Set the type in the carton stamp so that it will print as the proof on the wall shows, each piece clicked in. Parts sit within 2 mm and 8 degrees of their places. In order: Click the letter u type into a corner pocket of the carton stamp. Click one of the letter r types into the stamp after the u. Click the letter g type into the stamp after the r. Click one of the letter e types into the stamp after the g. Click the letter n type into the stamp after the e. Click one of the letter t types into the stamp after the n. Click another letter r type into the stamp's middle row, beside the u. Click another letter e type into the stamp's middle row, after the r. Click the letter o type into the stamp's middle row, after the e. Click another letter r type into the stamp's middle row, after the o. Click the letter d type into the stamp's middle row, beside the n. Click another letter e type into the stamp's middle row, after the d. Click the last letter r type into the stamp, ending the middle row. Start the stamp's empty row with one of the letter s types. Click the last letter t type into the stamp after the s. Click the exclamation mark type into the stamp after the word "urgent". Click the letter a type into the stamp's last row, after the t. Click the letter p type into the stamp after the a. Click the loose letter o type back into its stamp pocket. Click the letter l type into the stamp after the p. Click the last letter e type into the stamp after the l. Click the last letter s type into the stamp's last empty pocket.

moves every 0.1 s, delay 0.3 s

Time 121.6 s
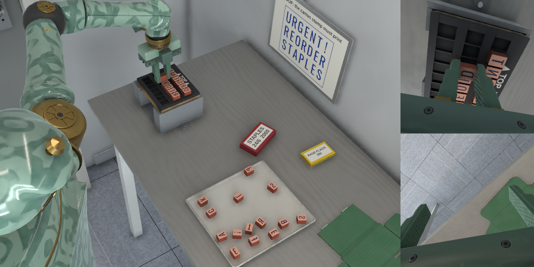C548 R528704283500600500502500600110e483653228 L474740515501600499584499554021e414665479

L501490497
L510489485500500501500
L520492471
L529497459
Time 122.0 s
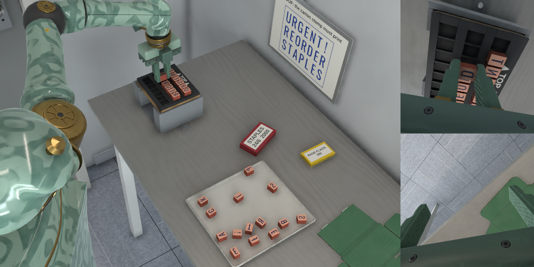C548 R528704283500600500502500600110e483653228 L474739515500600499584500555021e414665479

L534501453
L536504450
L537507449
L537508449
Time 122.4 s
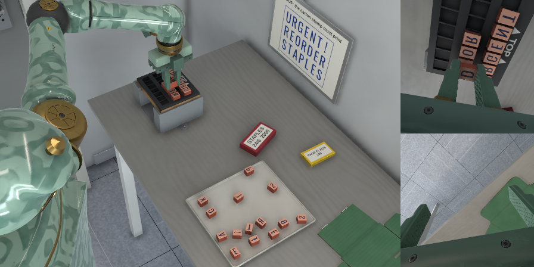C548 R528704283500600500502500600110e483653228 L484737502500600500584500555021e417664479

L536509450
L536510450
L536510450
L536511450
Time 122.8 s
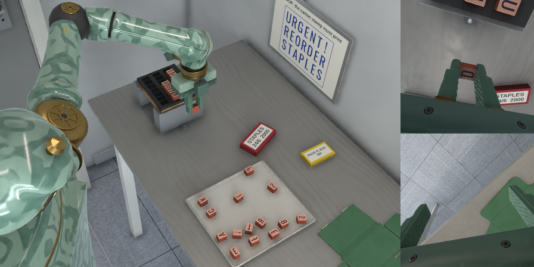C548 R528704283500600500502500600110e483653228 L502740478500600500584500554021e431669482

L536512450e547524491
L536513450500500500500e548522487
L536513451e548520483
L535515451
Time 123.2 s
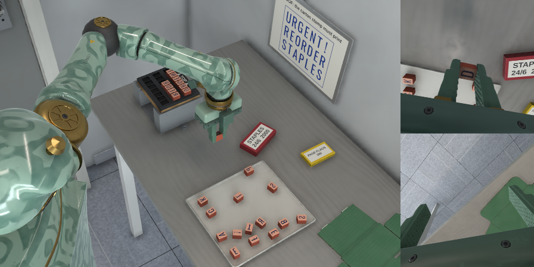C548 R528704283500600500502500600110e483653228 L515745459500600500584500554021e445677481

L535515452
L531517457
L526517463
L518516474
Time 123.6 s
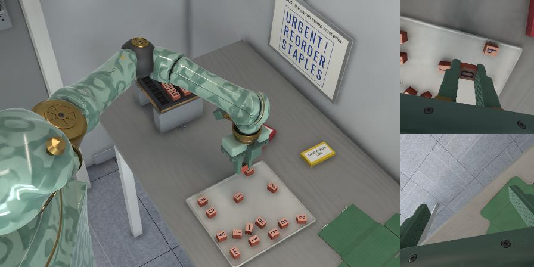C548 R528704283500600500502500600110e483653228 L531751438499600500584501554021e466686474

L510514485
L504508494
hold
hold
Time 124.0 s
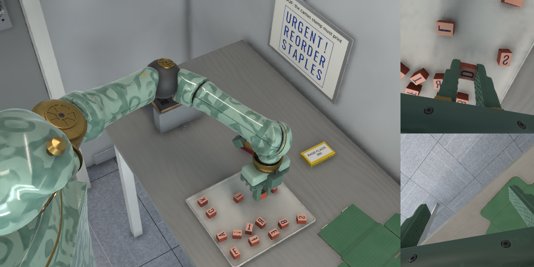C548 R528704283500600500502500600110e483653228 L541758424499600500584500554021e480693463

hold
hold
hold
L499500501
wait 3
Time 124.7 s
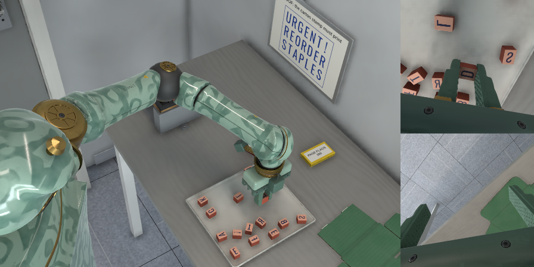C548 R528704283500600500502500600110e483653228 L542759423500600500584500554021e481694462

L499500500
L499503500
L500505500
L500505500
L500505500
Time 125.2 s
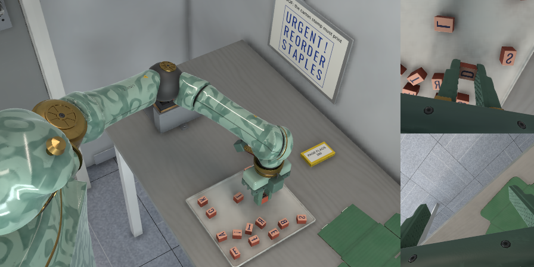C548 R528704283500600500502500600110e483653228 L542760424500600500584500554021e481694462

L499505500
L499506500
L500506500
L500505500
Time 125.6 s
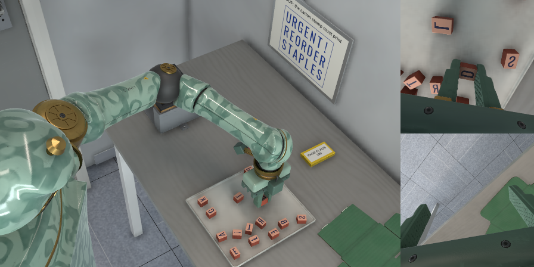C548 R528704283500600500502500600110e483653228 L542762424500600500584500554021e481696462

L500505500
L499505500
L499504500
L499499500
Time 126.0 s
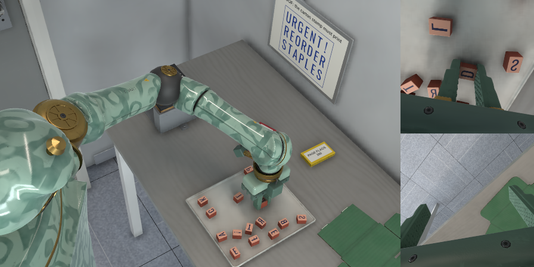C548 R528704283500600500502500600110e483653228 L542765424500600500584500554021e481697461

hold
L500500500
hold
hold
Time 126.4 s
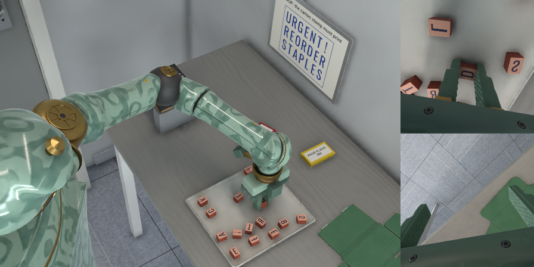C548 R528704283500600500502500600110e483653228 L542765424500600500584500554021e481697461

hold
hold
L500499500500500500510
L500499500500500500506
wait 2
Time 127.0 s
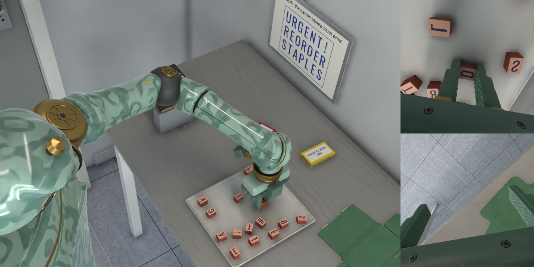C548 R528704283500600500502500600110e483653228 L542765424500600500584500554021e481697461

L499498500
L499491500
L499483500
L500478499
L501479497
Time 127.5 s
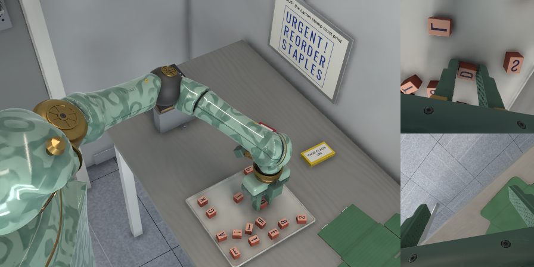C548 R528704283500600500502500600110e483653228 L542765424500600500584500554027e481697461

L502487498
L501496499500501500500
hold
L499499500
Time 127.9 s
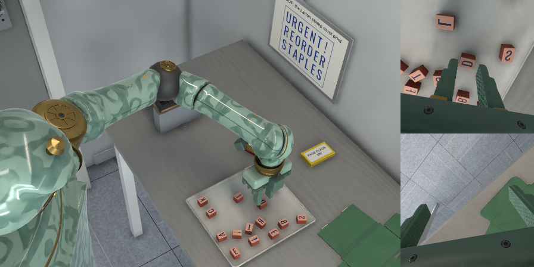C548 R528704283500600500502500600110e483653228 L542757423500600500584500554027e482694462

hold
L500497500500501500500
L500495500500502500500
L500495501
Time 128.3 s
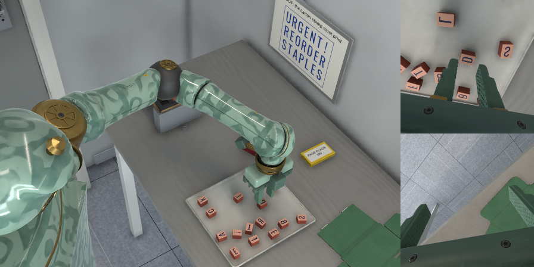C548 R528704283500600500502500600110e483653228 L542756423500600500584500554027e482693462

hold
hold
hold
L498510501
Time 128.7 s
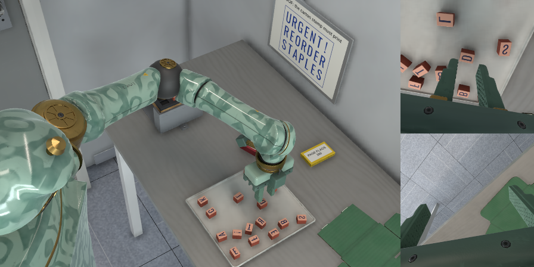C548 R528704283500600500502500600110e483653228 L542755423500600500585500552027e482693462

L497519502
L498519502
L499514501
L499509499
L499506499
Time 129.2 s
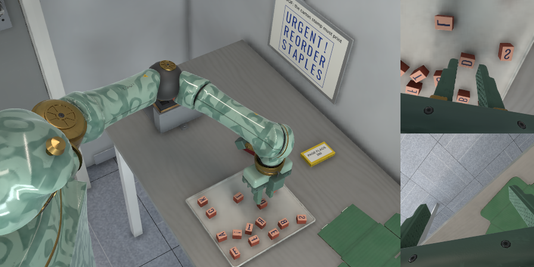C548 R528704283500600500502500600110e483653228 L542759424500600500585500552027e481694462

hold
hold
L500499501500500500473
hold
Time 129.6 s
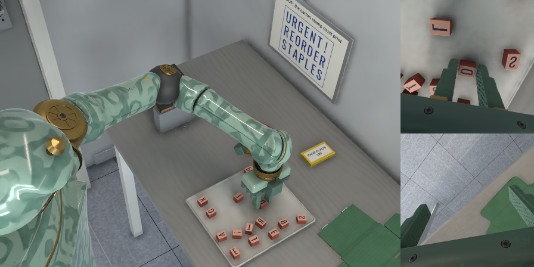C548 R528704283500600500502500600110e483653228 L542763424500600500585500552027e481696461

hold
hold
hold
hold
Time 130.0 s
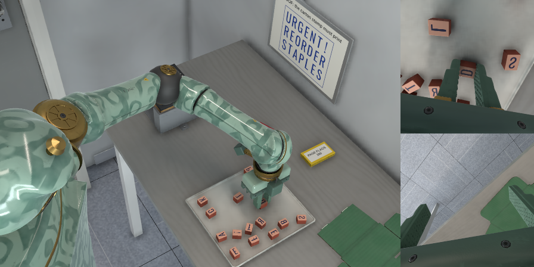C548 R528704283500600500502500600110e483653228 L542764424500600500585500552021e481696461

L499487500
L499473501
L495463507
L488461515
L478463528
L470467540
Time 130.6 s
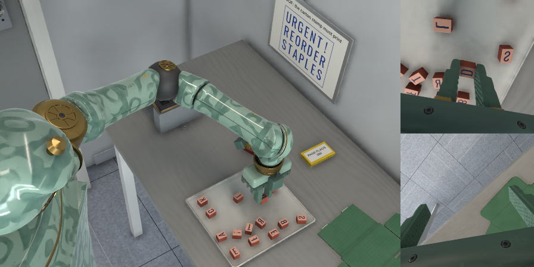C548 R528704283500600500502500600110e483653228 L541756424500600500585500552021e481694462

L464473548
L462479551
L461484552
L461487552
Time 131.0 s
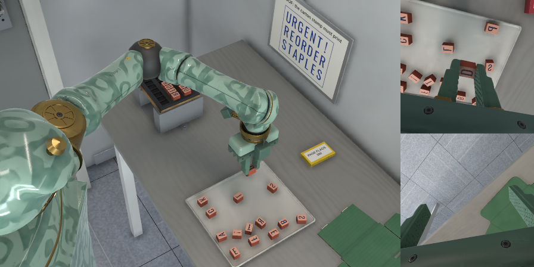C548 R528704283500600500502500600110e483653228 L532741437501600500585500552021e471686471

L461490553
L461493554500500500500
L461494554
L461496553
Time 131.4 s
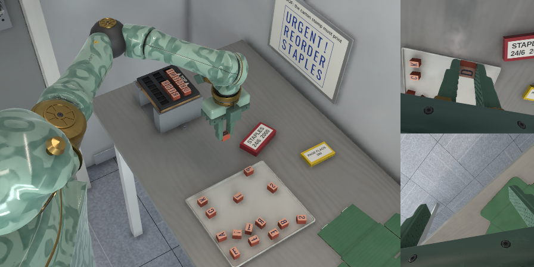C548 R528704283500600500502500600110e483653228 L516735459500600499585500552021e449677480

L461498553e461487497
L461499553e467493496
L461501553
L462503552501500500500
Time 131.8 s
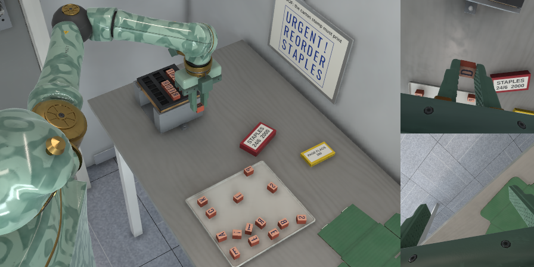C548 R528704283500600500502500600110e483653228 L499733482500600499585500552021e429669482

L465505548
L470506541
L479508530
L487508519
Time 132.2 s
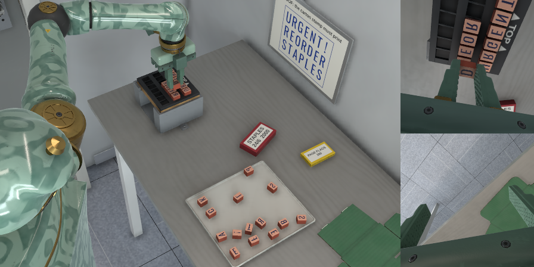C548 R528704283500600500502500600110e483653228 L482733504500600499585500552021e416666480

L494505509
hold
L500500500
hold
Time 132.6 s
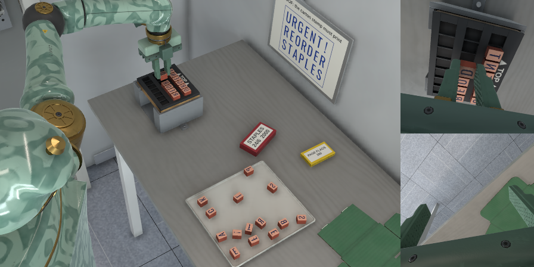C548 R528704283500600500502500600110e483653228 L474737515500600499585500552021e414666479

hold
hold
L500499499
hold
L500500499
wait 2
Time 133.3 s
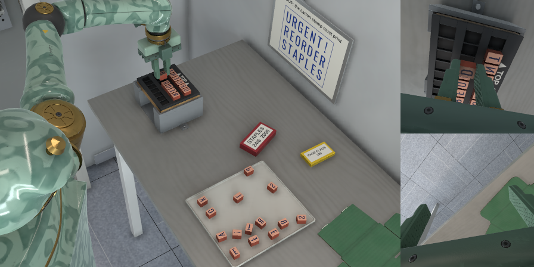C548 R528704283500600500502500600110e483653228 L474737515500600500585500552021e414666479

hold
L500504500
L499509500
L499511500e501506501
L499511500
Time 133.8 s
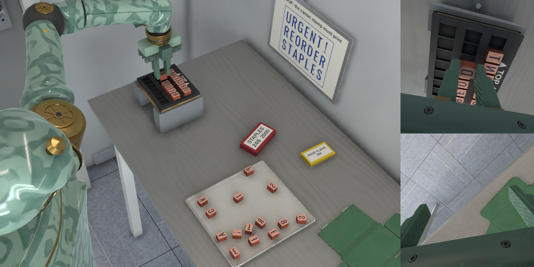C548 R528704283500600500502500600110e483653228 L474737515500600500585500552021e414666479

L500512500
L500513500
L500510500
hold
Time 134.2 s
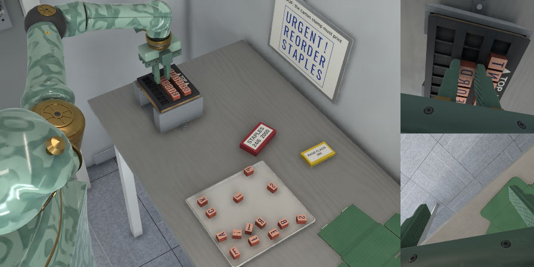C548 R528704283500600500502500600110e483653228 L474742515500600500585500552021e414668479

L500505500
L500502500
L500501500
hold
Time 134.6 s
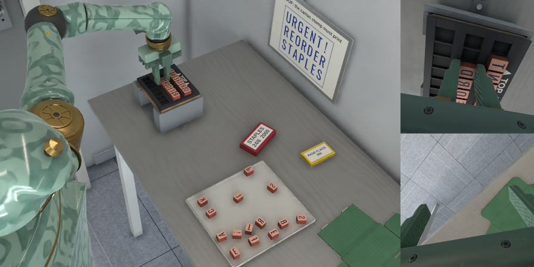C548 R528704283500600500502500600110e483653228 L474743515500600500585500552021e415668479

hold
L500500500
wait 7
L500500500500500500510
L500500500500500500506
hold
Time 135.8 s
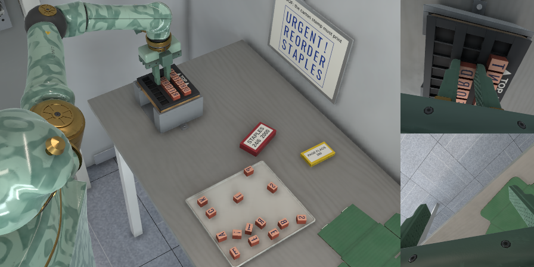C548 R528704283500600500502500600110e483653228 L474743515500600500585500552021e415668479

L500493500
L499482500
L505480489
L516488473
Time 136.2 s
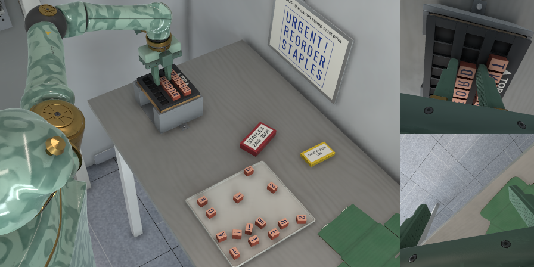C548 R528704283500600500502500600110e483653228 L474743515500600500585500552027e415668479

L526496459
L532501449
L535503444e518504504
L535504443e523508505
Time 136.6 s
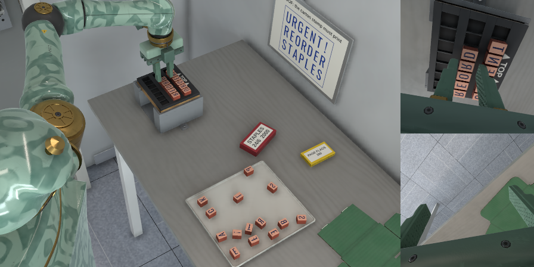C548 R528704283500600500502500600110e483653228 L477736510500600500585500552027e414666479

L535505444e530510505
L535505444e536512504
L535506444
L535507444499500500500
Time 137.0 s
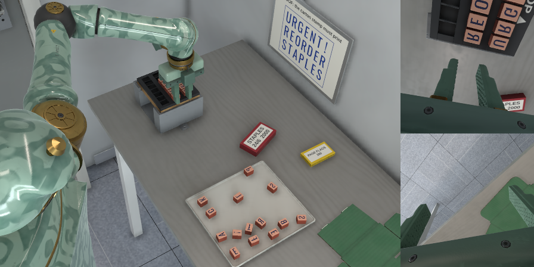C548 R528704283500600500502500600110e483653228 L494738485500600501585499552027e425668481

L535508444
L535508444
L535508444e551519488
L535508445e554516482
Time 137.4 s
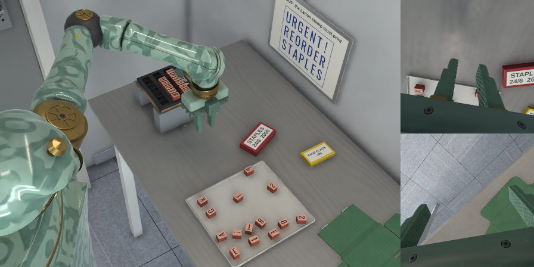C548 R528704283500600500502500600110e483653228 L507740464500600500585500552027e438674482

L535508445500501500500
L534510445
L535510445
L535510445
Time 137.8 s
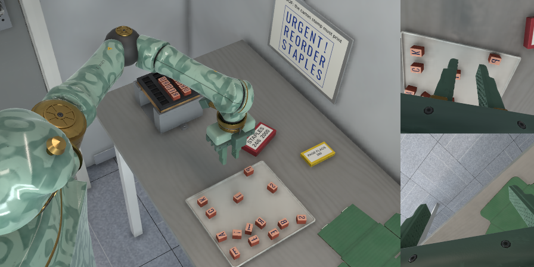C548 R528704283500600500502500600110e483653228 L522744441500600500585500552027e460682477

L532511448
L529511454
L522511465
L515511477
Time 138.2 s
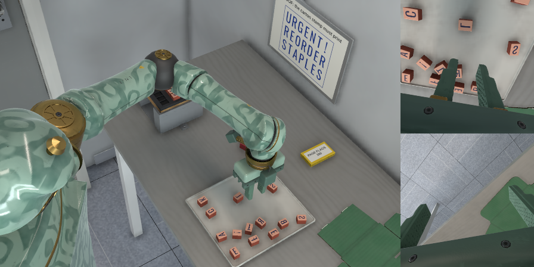C548 R528704283500600500502500600110e483653228 L538748417499600500586500552027e482689463

L508509488
hold
hold
hold
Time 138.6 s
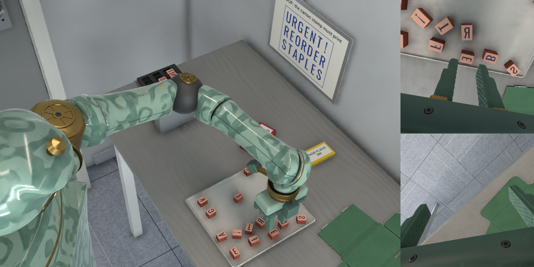C548 R528704283500600500502500600110e483653228 L548754401500600500586500552027e495694448

hold
hold
L499499501
hold
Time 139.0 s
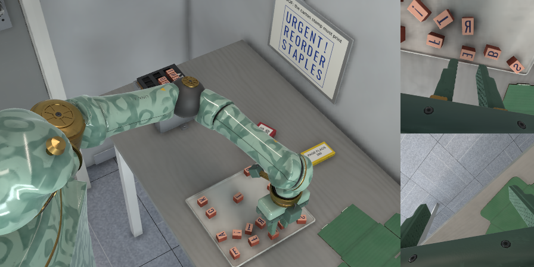C548 R528704283500600500502500600110e483653228 L548754400500600500586500552027e494694448

hold
L499502501
L498510502500501500500
L497519503
L497519502
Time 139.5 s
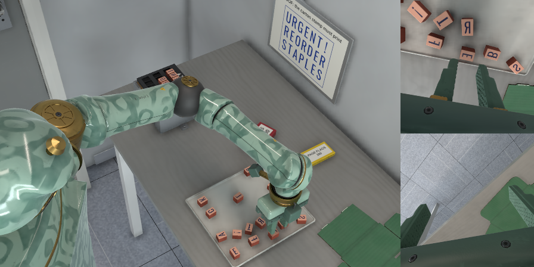C548 R528704283500600500502500600110e483653228 L548754401500600500586500552027e494694448

L499514501
L500509500
L500506500
hold
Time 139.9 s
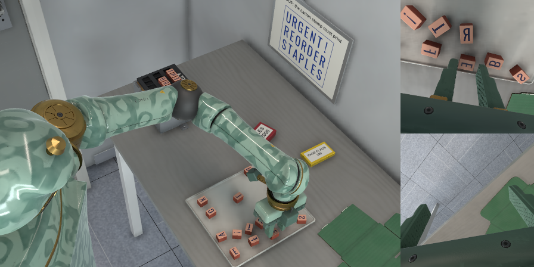C548 R528704283500600500502500600110e483653228 L547761402500600500586500551027e493697448

hold
L499499500499500500473
hold
L499500500500500500500
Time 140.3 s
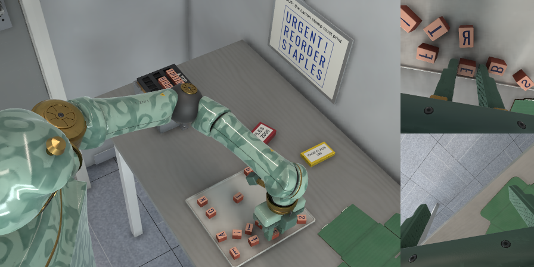C548 R528704283500600500502500600110e483653228 L547764402500600500586500551027e493698448

hold
hold
hold
hold
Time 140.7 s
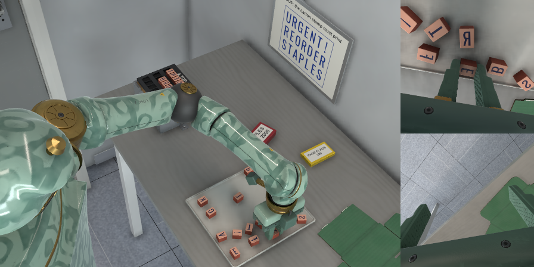C548 R528704283500600500502500600110e483653228 L547764402500600500586500551021e493698448

hold
hold
L500499499
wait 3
L499487500
L498473502500498500500
L495464508500489500500
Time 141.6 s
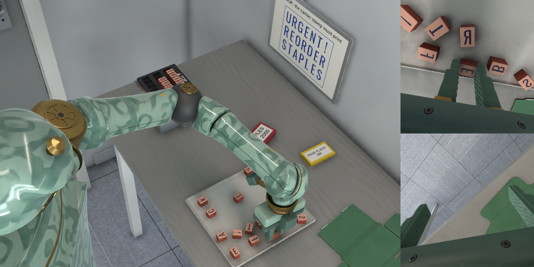C548 R528704283500600500502500600110e483653228 L547764401500600500586500551021e493698448

L489462516500478500500
L481463530500466501500
L473466542500456502500
L468472549499452502500
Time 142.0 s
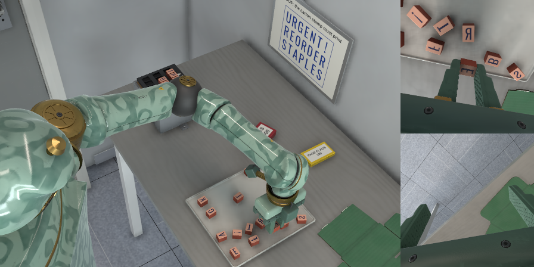C548 R528704283500600500502500600110e483653228 L546752403501600500580500560021e491691453

L465479552500452501500
L465484554500453501500
L465486555500454502500
L465489555499455502500
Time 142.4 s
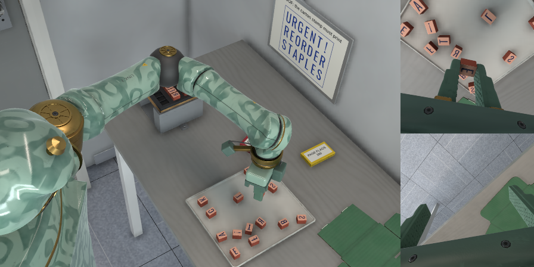C548 R528704283500600500502500600110e483653228 L535739421501600499529500596021e476681469

L464491555500456501500
L464492556500458501500
L465494556500459501500
L465496556500460501500
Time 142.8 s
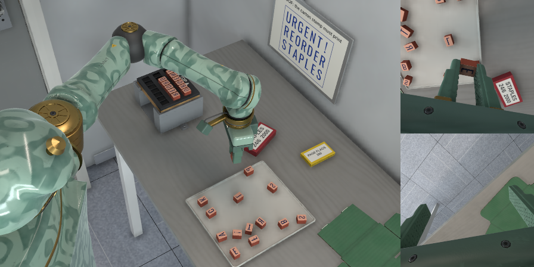C548 R528704283500600500502500600110e483653228 L522734441501600499472501596021e459677477

L465497556500462501500
L464498556500464501500e457495499
L464499555500465500500e462498497
L465500555500466500500
